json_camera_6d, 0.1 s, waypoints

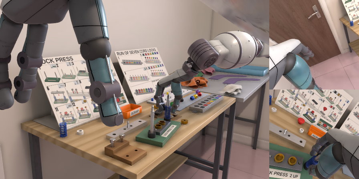R 134 72 978, -3 97 25, -74 -18 65, 28, tips 21 35 153, 34 84 154, 9 83 154. L -88 12 280, -1 97 24, 88 13 -45, 119, tips 22 14 152, 30 -130 154, 6 -130 154. Base. Camera 387, 2 -97 -24
{"right": {"position": [0.134, 0.072, 0.978], "rotation": [-0.674, 0.164, -0.720, -0.738, -0.185, 0.649], "gripper": 0.028, "thumb": [0.021, 0.035, 0.153], "index": [0.034, 0.084, 0.154], "middle": [0.009, 0.083, 0.154]}, "left": {"position": [-0.088, 0.012, 0.280], "rotation": [0.469, -0.208, 0.858, 0.883, 0.126, -0.452], "gripper": 0.119, "thumb": [0.022, 0.014, 0.152], "index": [0.030, -0.130, 0.154], "middle": [0.006, -0.130, 0.154]}, "base": [0.000, 0.000, 0.000]}

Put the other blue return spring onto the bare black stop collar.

{"right": {"position": [0.130, 0.051, 0.971], "rotation": [-0.685, 0.160, -0.711, -0.729, -0.181, 0.661], "gripper": 0.032, "thumb": [0.021, 0.031, 0.153], "index": [0.034, 0.085, 0.154], "middle": [0.009, 0.084, 0.154]}, "left": {"position": [-0.087, 0.012, 0.280], "rotation": [0.469, -0.208, 0.858, 0.883, 0.126, -0.452], "gripper": 0.119, "thumb": [0.022, 0.014, 0.152], "index": [0.030, -0.130, 0.154], "middle": [0.006, -0.130, 0.154]}, "base": [0.000, 0.000, 0.001]}
